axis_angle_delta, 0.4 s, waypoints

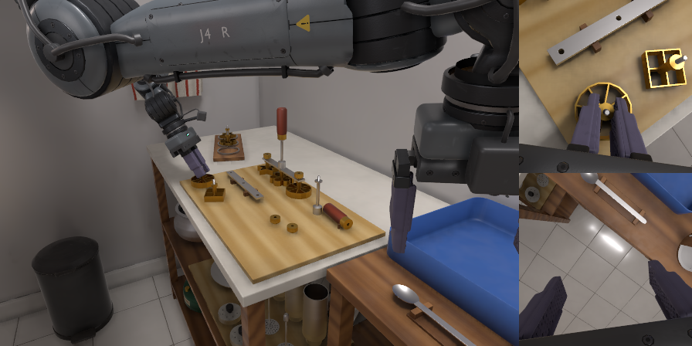R 529 -378 237, 9 13 -99, 96 -28 5, 94. L 183 264 53, 48 -15 -87, -29 -96 0, 17. Base. Camera 347 -641 417, 0 92 -38, 100 -1 -3

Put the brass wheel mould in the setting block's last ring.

right position: 0.0 0.0 0.0
left position: 1.0 5.5 4.4; rotation: -0.01 0.24 0.97 14.5; gripper: 0.0
